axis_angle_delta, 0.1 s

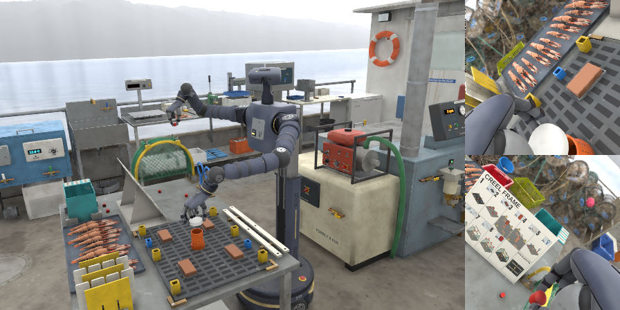R 500 -319 426, 0 0 -100, 100 9 0, 5, tips 15 33 124, 15 61 125, 7 45 64, -10 41 58, -22 41 52. L 705 360 143, -3 1 -100, -95 31 3, 52, tips 15 -11 124, 24 -78 125, 6 -79 125, -10 -43 56, -22 -42 51. Base. Camera 1231 1576 829, -49 -82 -29, -85 52 -3

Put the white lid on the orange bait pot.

right position: 0.1 -0.1 0.0; gripper: 0.0; thumb: 0.0 0.7 -0.2; index: 0.1 -0.8 -0.2; middle: 0.0 0.0 0.0; ring: 0.0 0.0 0.0; little: 0.1 -0.1 0.0
left position: 0.4 -0.2 -1.8; rotation: 0.21 0.98 0.01 4.2; gripper: 3.8; thumb: 0.1 -1.5 -0.2; index: -0.1 0.8 -0.1; middle: 0.1 0.8 -0.2; ring: 0.0 0.1 0.0; little: 0.1 0.1 0.1
base: 0.0 0.0 0.0
